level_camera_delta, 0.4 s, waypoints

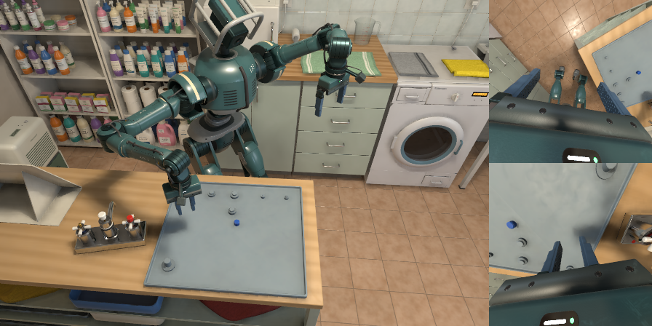R -211 856 716, -1 100 1, -92 -1 -38, 34. L 281 645 991, 0 100 0, -75 0 -66, 110. Base. Camera 1837, -1 68 74, 100 2 0

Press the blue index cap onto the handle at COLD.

R661536520500474499500 L500500500 B500500500
